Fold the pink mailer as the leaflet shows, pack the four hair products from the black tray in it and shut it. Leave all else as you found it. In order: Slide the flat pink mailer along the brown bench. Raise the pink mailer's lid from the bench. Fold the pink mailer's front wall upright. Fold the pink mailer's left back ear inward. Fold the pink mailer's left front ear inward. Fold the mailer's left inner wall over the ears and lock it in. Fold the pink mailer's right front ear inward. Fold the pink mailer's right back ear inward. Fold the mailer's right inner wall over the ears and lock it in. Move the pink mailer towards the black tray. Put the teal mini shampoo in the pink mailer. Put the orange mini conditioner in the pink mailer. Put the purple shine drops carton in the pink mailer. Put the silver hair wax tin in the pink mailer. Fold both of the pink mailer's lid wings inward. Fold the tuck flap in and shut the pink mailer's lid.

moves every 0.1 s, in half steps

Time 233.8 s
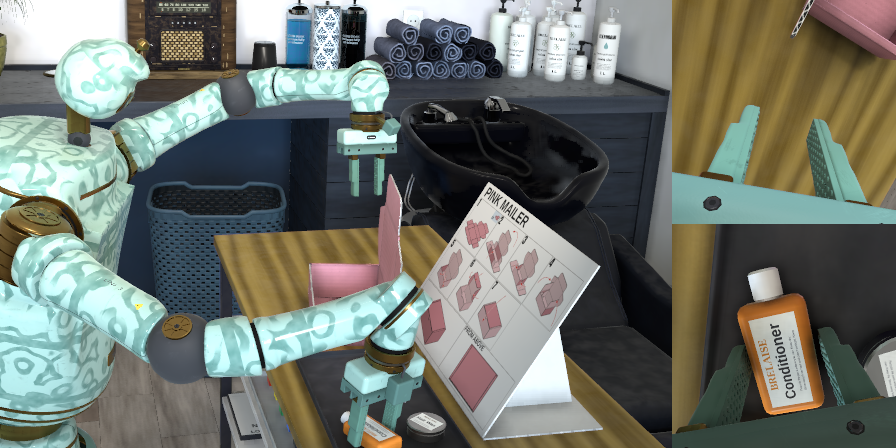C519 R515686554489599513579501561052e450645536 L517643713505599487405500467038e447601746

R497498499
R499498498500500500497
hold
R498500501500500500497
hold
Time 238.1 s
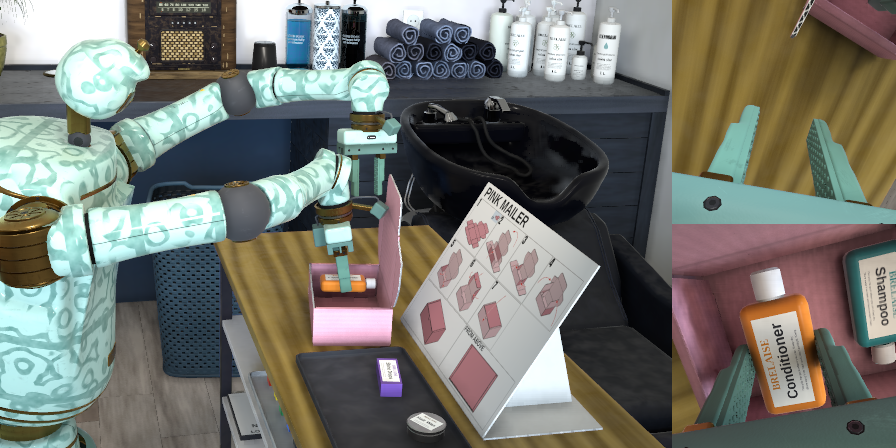C519 R506678671517599501505500400046e463621606 L517643713505599487405500467038e448601746

R499554498
R499530498500500500512
hold
R498502501
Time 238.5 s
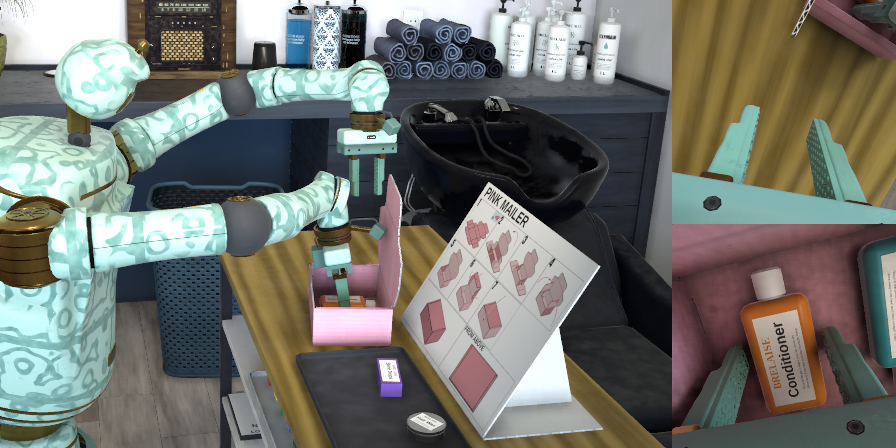C519 R506686671517598501505500400058e463626606 L517643713505599487405500467038e448601746

hold
hold
hold
hold
R497462499
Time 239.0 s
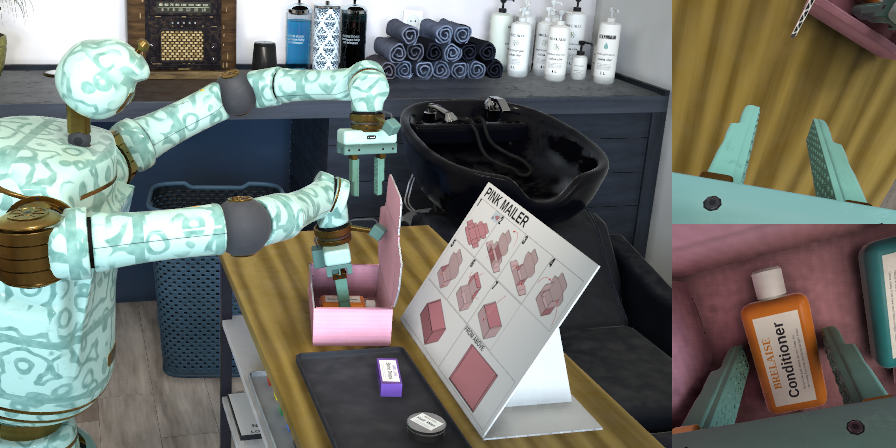C519 R506685671517599501505500400058e463626606 L517643713505599487405500467038e448601746

R497424499
R498410501
R498418492
R501446444
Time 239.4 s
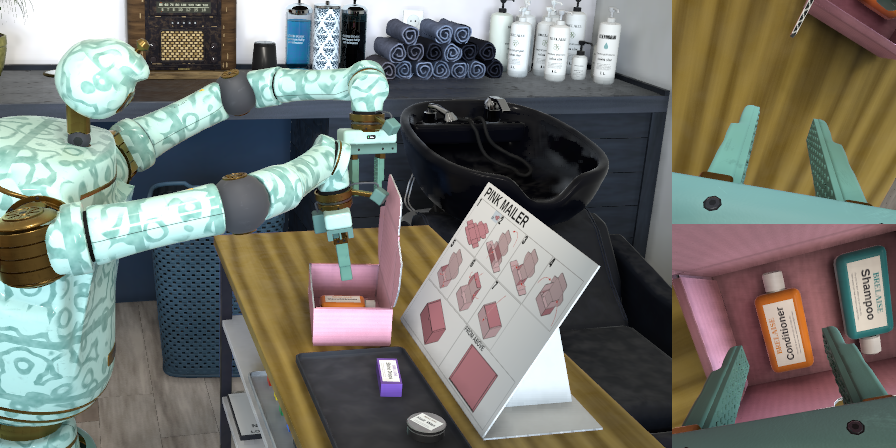C519 R506667669518598501506500400058e462617605 L517643713505599487405500467038e448601746

R504476395500496500500
R505492384500476500500
R502494396501456502500
R500494411499446503500
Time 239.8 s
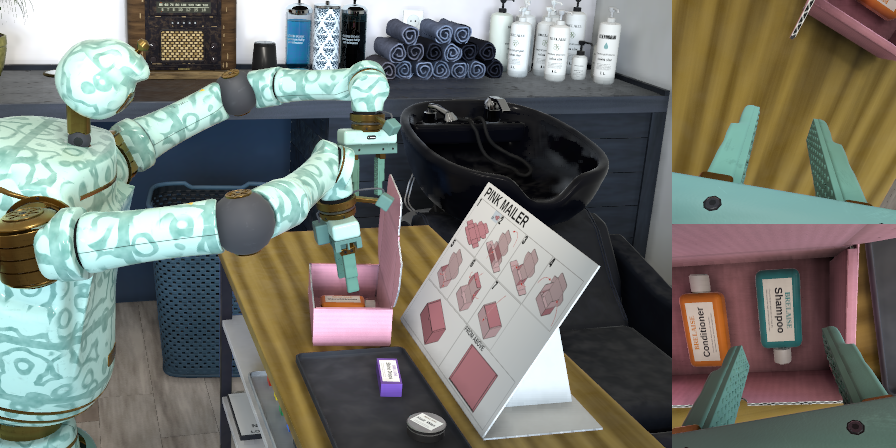C519 R506665647518598505523501403058e466615579 L517643713505599487405500467038e448601746

R502496414498444501500
R505498415498442501500
R510500417499442503504
R518504420499442503500
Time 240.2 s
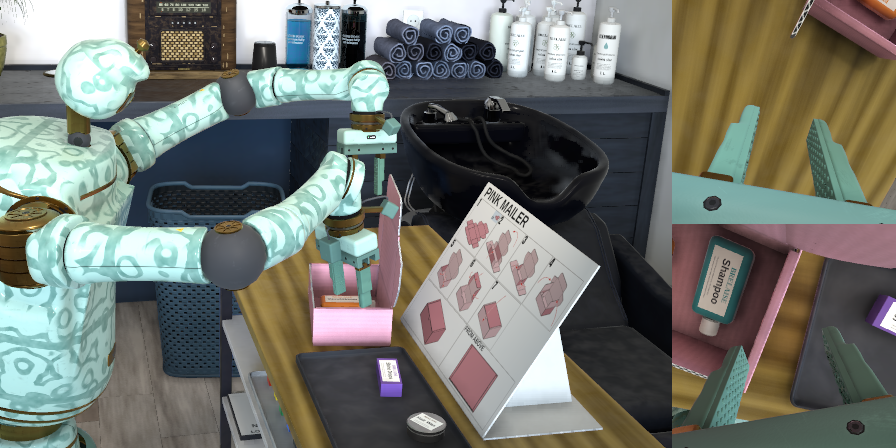C519 R509664627513598513566501425058e464621561 L517643713505599487405500467038e448601746

R526508422498442501500
R532510424498444501500
R532510426498444501500
R532510426500442500500
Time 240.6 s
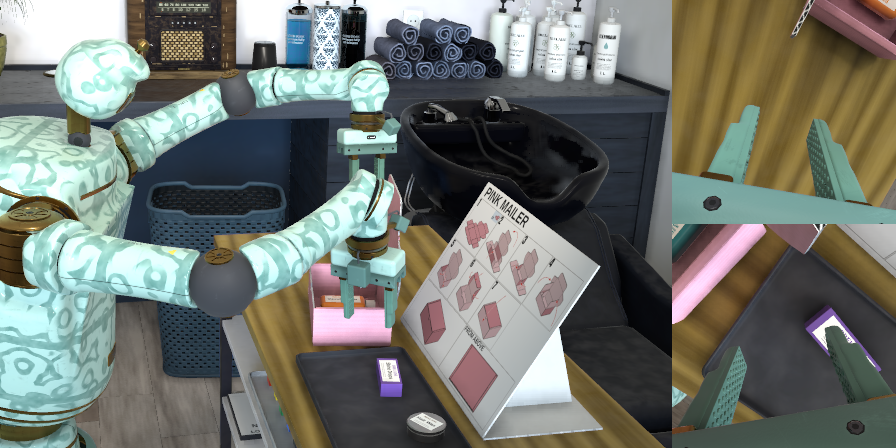C519 R516667610506598517592501461062e462628552 L517643713505599487405500467038e448601746

R532510426500442500500
R532510426497444499500
R531510431497448499500
R517506458500466500500
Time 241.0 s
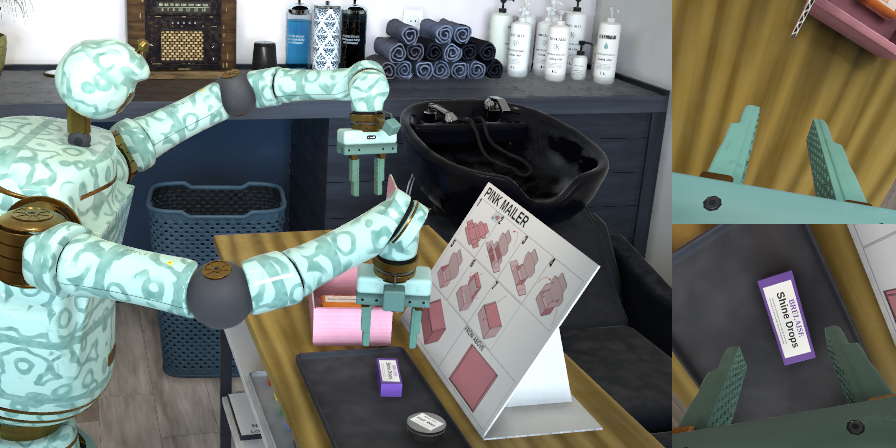C519 R523669595499598518600501500062e461632551 L517643713505599487405500467038e448601746

R505502487
hold
hold
hold
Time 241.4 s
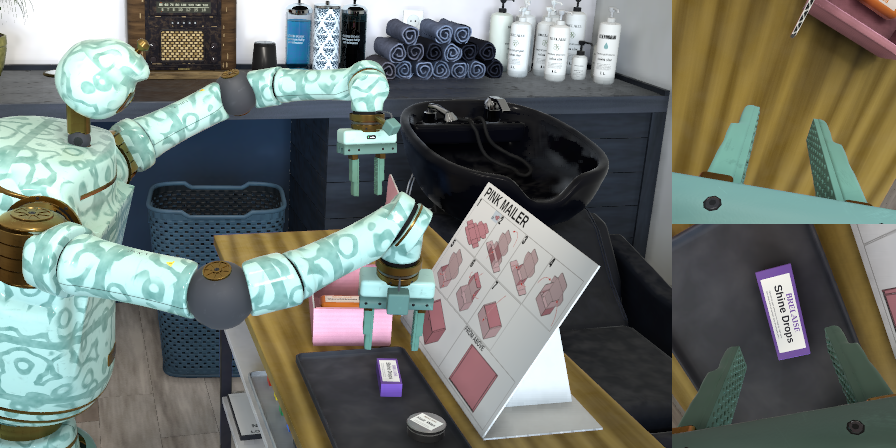C519 R523669594499598518600500502062e461632551 L517643713505599487405500467038e448601746

R501528520499498498497
R501558538499498498496
R501562529497498499500
R500548509499500498497
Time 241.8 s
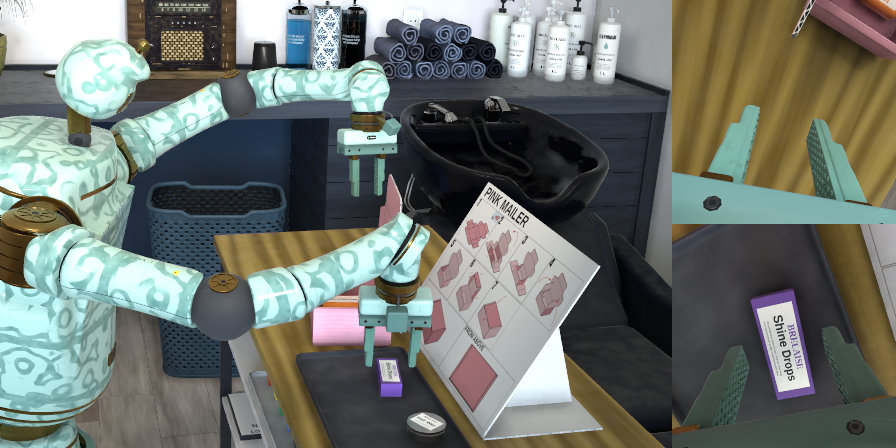C519 R523680599500599517600500503055e462638554 L517643713505599487405500467038e448601746

R498538501
R497530499500500500497
R498516501
R500504500500500500497
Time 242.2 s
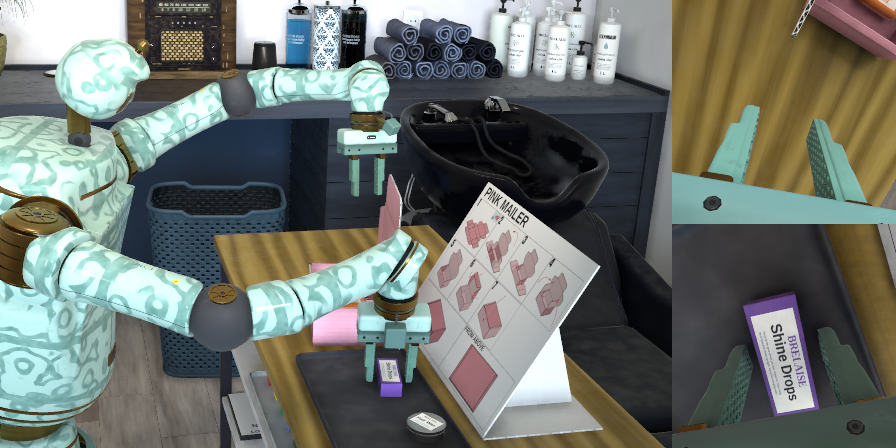C519 R523686599500599517600500503049e461642554 L517643713505599487405500467038e448601746

hold
R498498501500500500497
hold
R498498501500500500497
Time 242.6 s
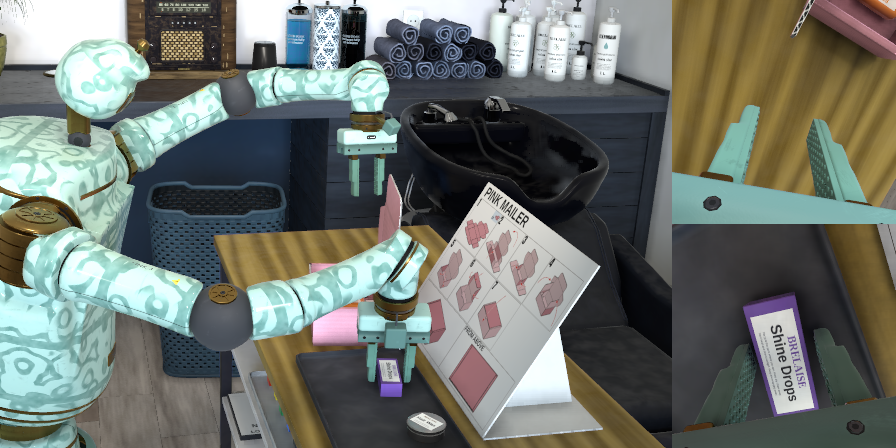C519 R523686600500599517600500503046e461642555 L517643713505599487405500467038e448601746

hold
R499498498500500500497
hold
R498498501500500500497
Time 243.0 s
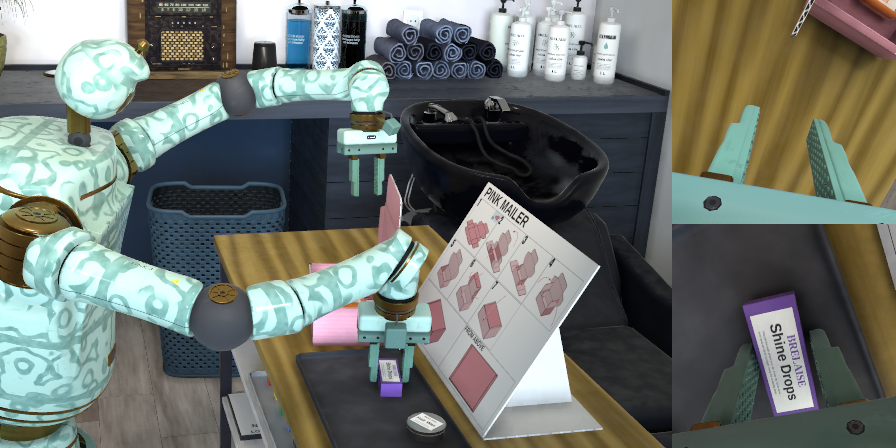C519 R523686599499599517600500503037e461642555 L517643713505599487405500467038e448601746

R498498501
R500500500499500498497
R499500498
R497500499500500500497
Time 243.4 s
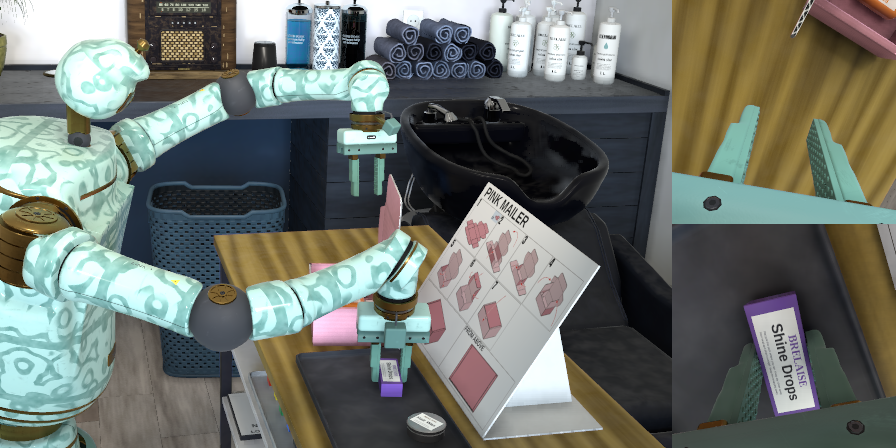C519 R523686599500599517600499503033e461642554 L517643713505599487405500467038e448601746

hold
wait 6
R494454505500506500500
R487414511500514500500
R478422520502528499500
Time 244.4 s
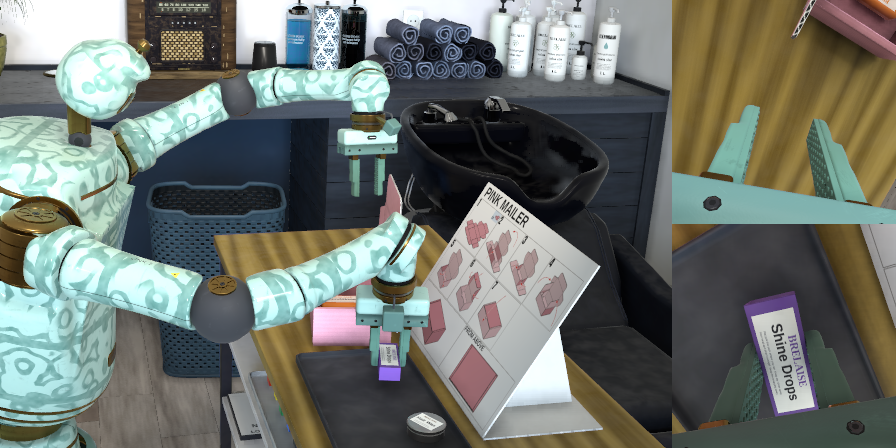C519 R523679600501599517600499500033e462637553 L517643713505599487405500467038e448601746

R470450530502544499500
R467466537500552500500
R461472539500552500500
R460474540503552501500
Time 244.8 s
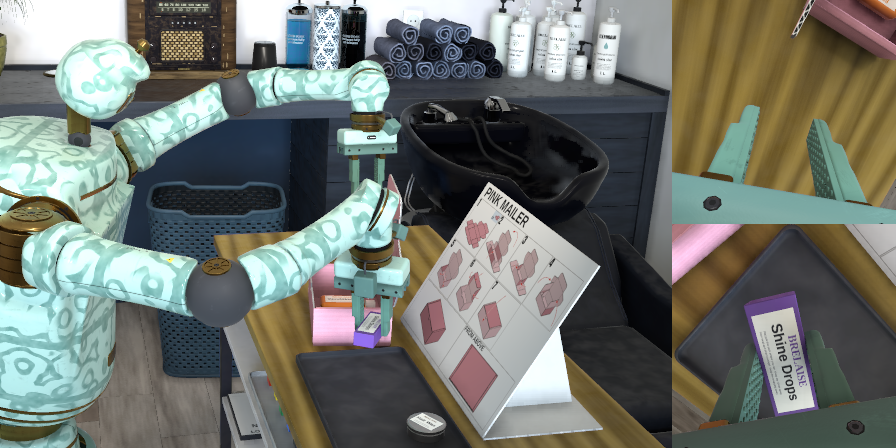C519 R516669607507599516594499467033e461630550 L517643713505599487405500467038e448601746

R462476541503552501500
R467480546500552500500
R472484552500550500500
R483490555500550500500
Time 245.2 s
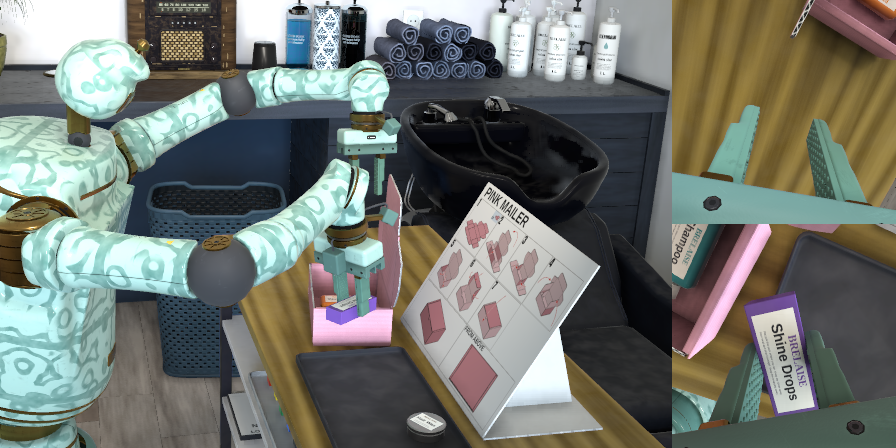C519 R508664618513598512571499430033e461623552 L517643713505599487405500467038e448601746

R491496558502552499500
R496502560502552499500
R498504559502552499500
R498504559502552499500
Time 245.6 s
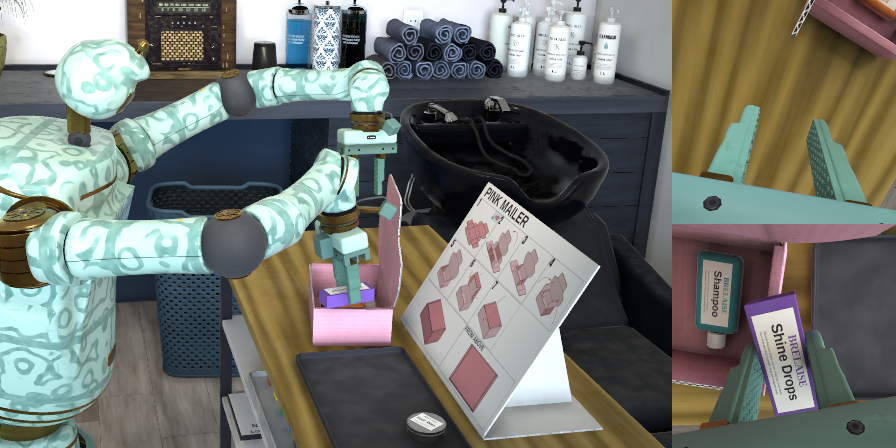C519 R507664632516598506538500408033e464617564 L517643713505599487405500467038e448601746

R499504561502550499500
R499504574502540499500
R500506580500530500500
R499504552500516500500
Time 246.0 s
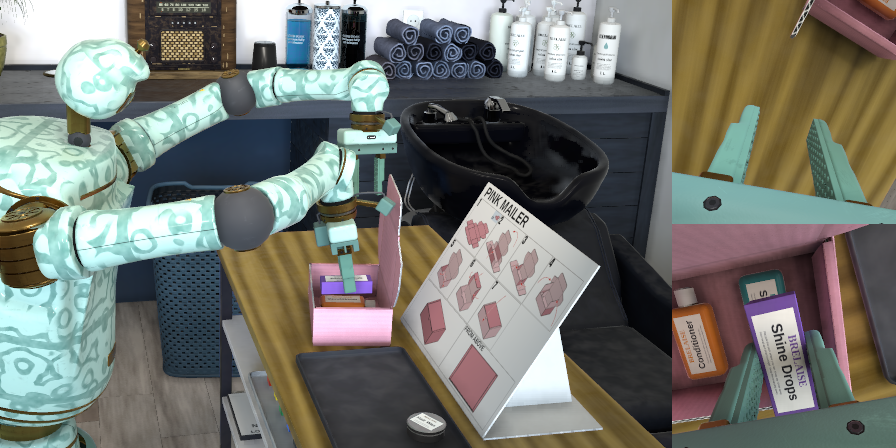C519 R507666645517599502510500400033e466614582 L517643713505599487405500467038e448601746

R497500517
hold
R499498498
R503502501
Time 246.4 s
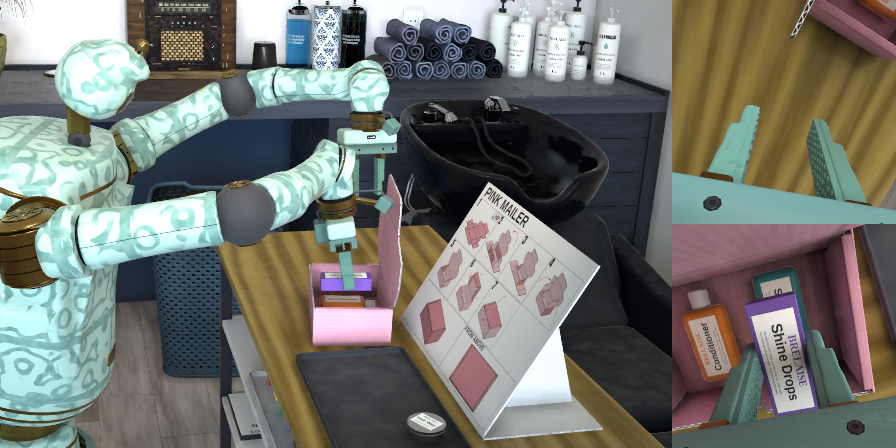C519 R507666649517599501505500400033e466613584 L517643713505599487405500467038e448601746

R522514500
R540530500
R531546500501500497500
R512556501501498497500
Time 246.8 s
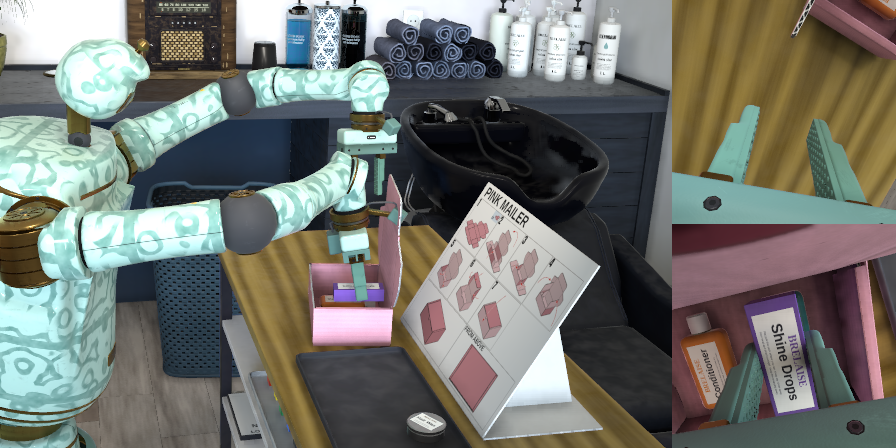C519 R512671650517599501505500400033e466619587 L517643713505599487405500467038e448601746

R502544499
R499526498500500500512
R497512499
hold
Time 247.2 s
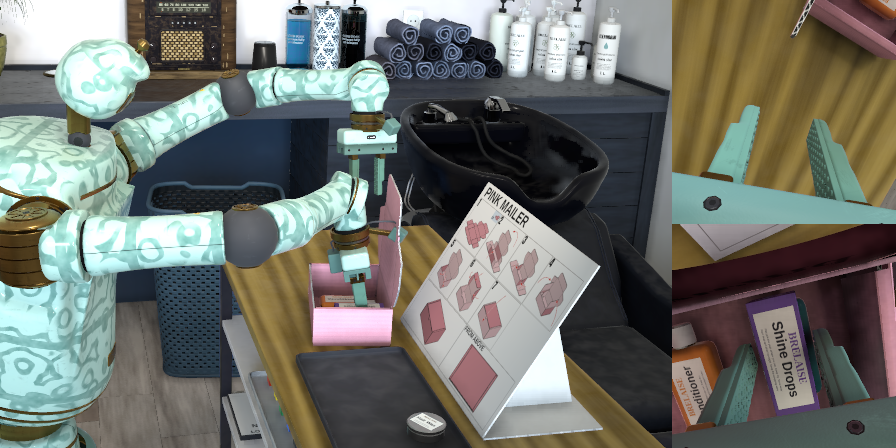C519 R513680650518598501506500400045e467623586 L517643713505599487405500467038e448601746

hold
hold
hold
R500448500
R500406491
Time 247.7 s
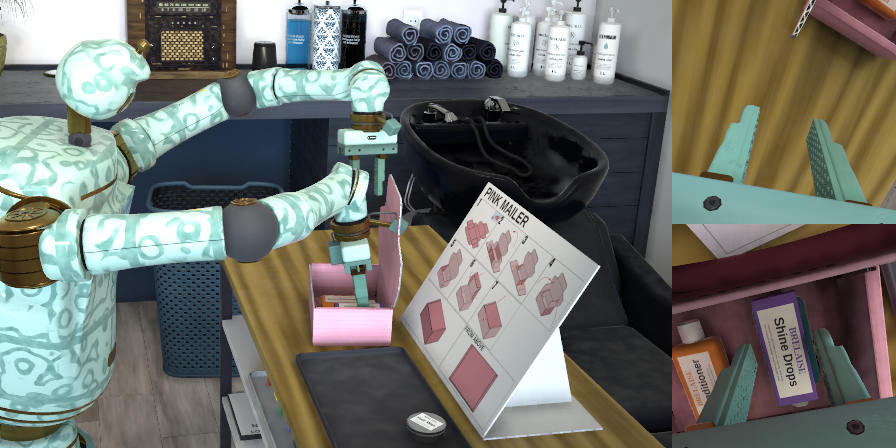C519 R513673650518598502506500400045e467621586 L517643713505599487405500467038e448601746

R497422450
R499464404
R507486383500502500500
R510494381500502500500
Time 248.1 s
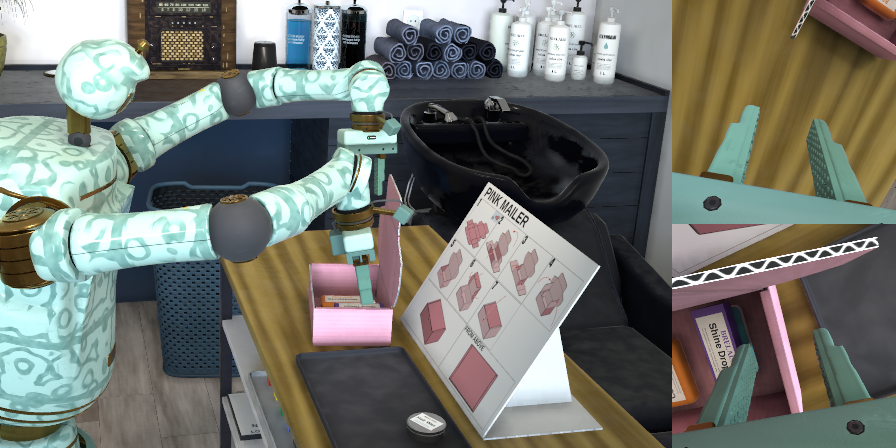C519 R514665632518598501505500400045e465615571 L517643713505599487405500467038e448601746

R516500383499502498500
R522506382498504496500
R525508383500506496500
R525508385501504497540
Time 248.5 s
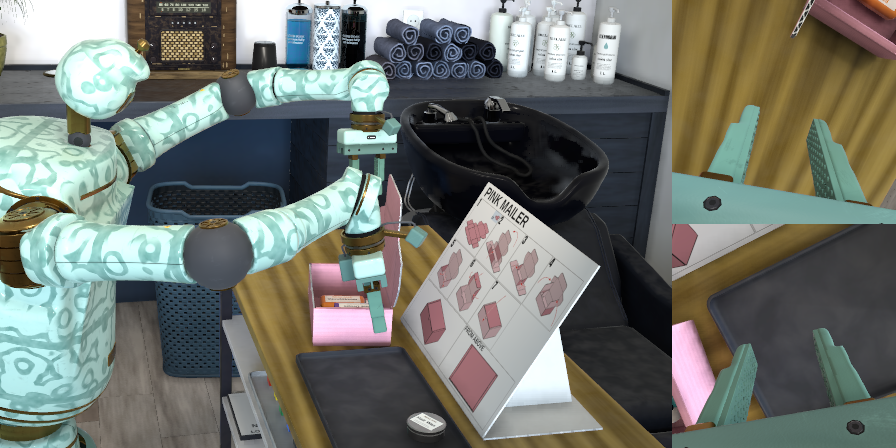C519 R519666607521598501503501400045e460617551 L517643713505599487405500467038e448601746

R524508386499504498540
R524508386498504496540
R524508386498504496540
R525506385500506496540
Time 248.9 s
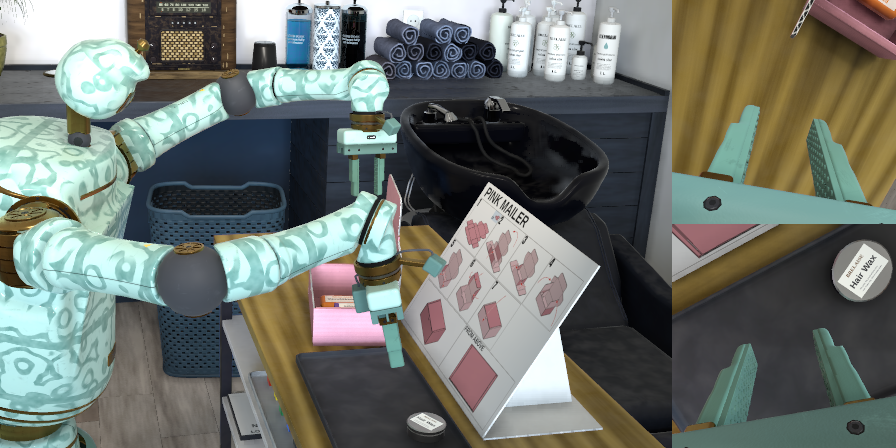C519 R524668581523597500500500400045e454621538 L517643713505599487405500467038e448601746

R524506387500506496540
R524506395498504496514
R513504436
R503502479
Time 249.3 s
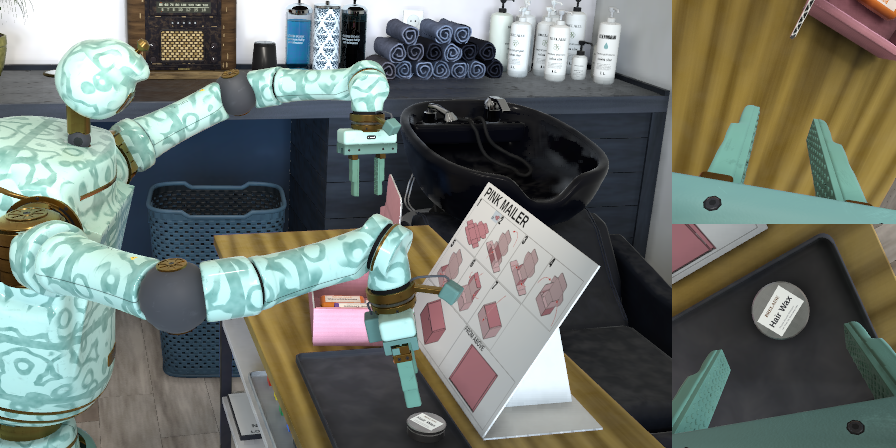C519 R529669560526597500497501400089e449624531 L517643713505599487405500467038e448601746

R500498500
hold
hold
hold
R521528503500500500497
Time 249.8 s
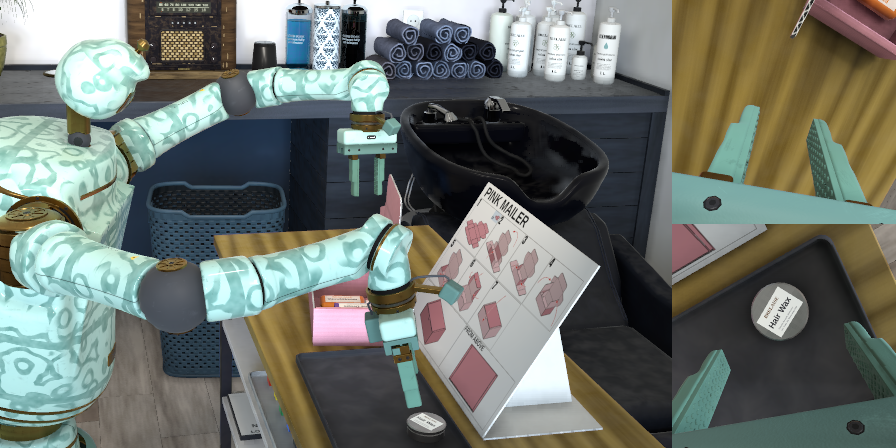C519 R529669560526597499497500400089e449624531 L517643713505599487405500467038e448601746

R540558505
R530564503499500498497
R509550500
R497538499500500500497
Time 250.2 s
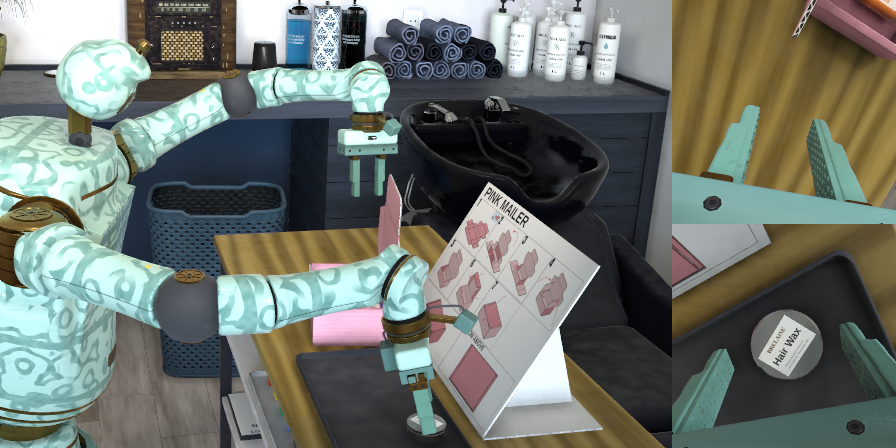C519 R535680561526597499497500400083e453631536 L517643713505599487405500467038e448601746

R497530499500500500500
R500518500500500500497
hold
R498498501502500499497
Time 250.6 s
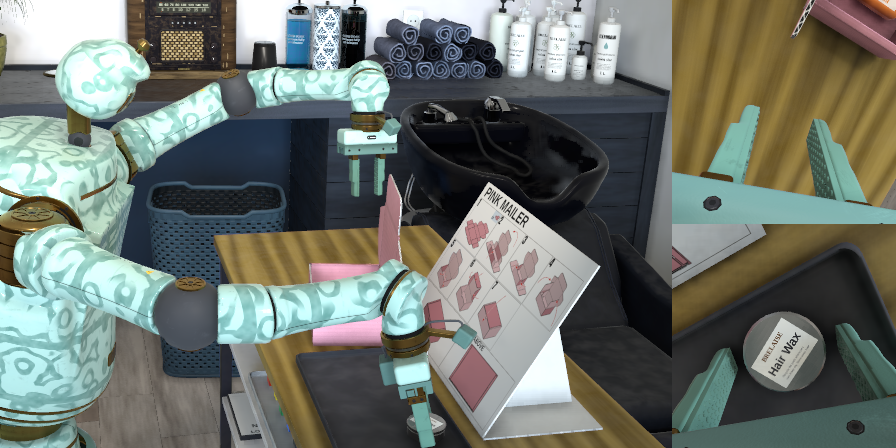C519 R535686561526597499497500400077e453633536 L517643713505599487405500467038e448601746

hold
R497500499500500500497
hold
R500498500500500500497
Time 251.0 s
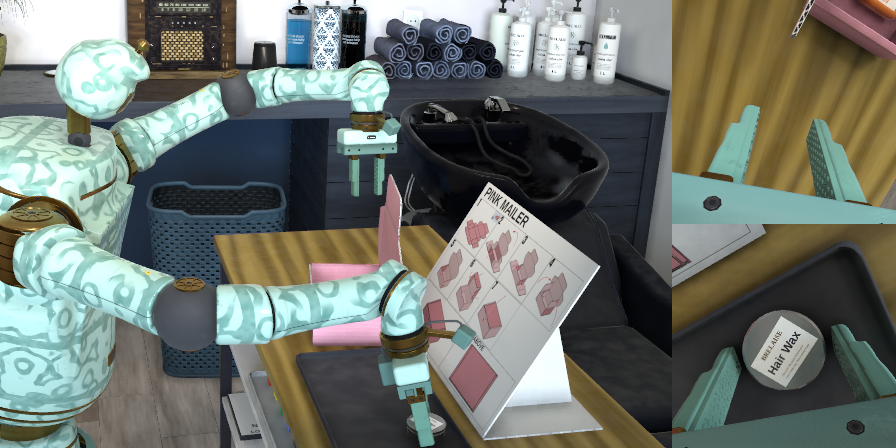C519 R535686561526597500497500400071e452633536 L517643713505599487405500467038e448601746

hold
R498498501499500498497
hold
R497498499500500500497
